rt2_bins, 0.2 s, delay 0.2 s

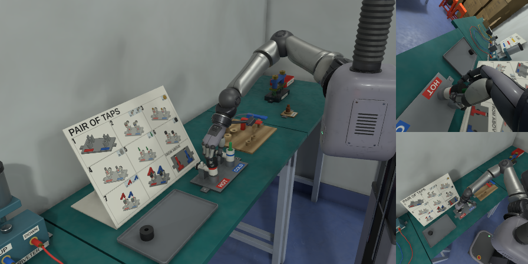R 423 -60 82, 1 -2 -100, 40 92 -1, 14, tips 14 21 105, 15 57 104, 6 38 59, -9 35 53. Base. Camera 229 861 639, 23 -87 -43, -97 -25 -3

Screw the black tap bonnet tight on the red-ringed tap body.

0 128 128 128 128 128 128 177 128 120 129 127 135 129 128 128 128 128 128 128 128 128 128
